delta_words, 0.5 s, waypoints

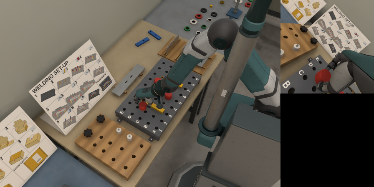R 15 1094 746, -1 100 0, -91 -1 41, 20, tips 15 22 124, 16 71 125, 6 45 63. Base. Camera 2050, 0 80 60, 100 0 0

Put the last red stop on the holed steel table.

R near 1 tipaway 0 close 15t502525493i502475492m500500500 B515500502
